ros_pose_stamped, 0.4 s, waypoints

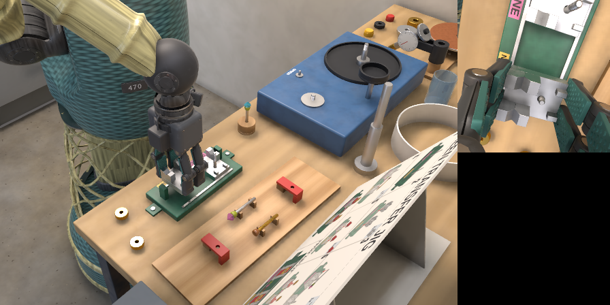R 528 22 66, 0 1 -100, 88 48 0, 55. Camera 1137 -105 697, -68 25 -68, 34 94 1
pose: {position: {x: 0.5281, y: 0.0220, z: 0.0664}, orientation: {x: -0.512, y: -0.859, z: -0.002, w: 0.002}}
gripper: {position: 0.0554}

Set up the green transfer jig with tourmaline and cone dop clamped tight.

pose: {position: {x: 0.5284, y: 0.0220, z: 0.0555}, orientation: {x: -0.512, y: -0.859, z: -0.001, w: 0.002}}
gripper: {position: 0.0437}
